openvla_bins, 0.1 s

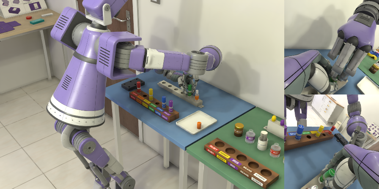R 255 -44 1942, 3 86 51, -90 -19 38, 22, tips 14 29 124, 23 65 125, 6 66 125, -10 41 66. L 255 -13 1968, 26 86 -43, -96 17 -23, 14, tips 15 -30 124, 23 -59 126, 6 -60 126, -10 -44 55. Base. Camera 1868, -3 -86 -51

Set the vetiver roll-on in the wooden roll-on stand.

128 128 128 128 128 128 49 129 131 128 128 126 128 128 126 128 128 128 128 128 128 128 128 128 128 0 128 128 128 128 128 128 128 128 128 128 128 128 128 128 128
